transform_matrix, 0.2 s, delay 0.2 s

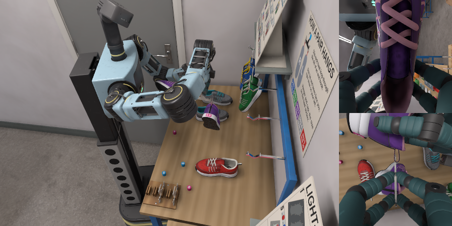R 394 -61 1155, -5 9 -99, 42 91 6, 0, tips 19 -6 131, 19 6 130, -19 7 130, -19 -6 130. L 301 -24 1135, -62 -79 0, 0 0 -100, 32, tips 18 25 129, 19 -23 129, -19 -22 129, -19 24 130. Base. Camera 313 -928 1835, -7 74 -67, 99 -2 -12
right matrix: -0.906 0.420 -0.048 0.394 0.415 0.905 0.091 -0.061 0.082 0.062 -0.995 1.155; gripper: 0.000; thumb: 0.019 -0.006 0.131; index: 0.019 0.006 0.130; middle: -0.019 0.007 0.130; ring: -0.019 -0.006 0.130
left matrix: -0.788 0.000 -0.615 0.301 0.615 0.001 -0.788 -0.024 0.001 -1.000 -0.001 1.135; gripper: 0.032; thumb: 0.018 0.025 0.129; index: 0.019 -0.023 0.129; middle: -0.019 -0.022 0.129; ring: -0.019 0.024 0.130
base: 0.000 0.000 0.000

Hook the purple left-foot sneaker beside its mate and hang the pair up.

right matrix: -0.906 0.420 -0.047 0.393 0.415 0.905 0.090 -0.061 0.080 0.063 -0.995 1.155; gripper: 0.001; thumb: 0.019 0.016 0.118; index: 0.019 -0.031 0.100; middle: -0.019 -0.029 0.100; ring: -0.019 0.030 0.101
left matrix: -0.791 -0.004 -0.612 0.301 0.611 0.042 -0.790 -0.027 0.028 -0.999 -0.031 1.133; gripper: 0.017; thumb: 0.018 0.007 0.124; index: 0.019 0.009 0.115; middle: -0.019 0.008 0.115; ring: -0.019 -0.010 0.113
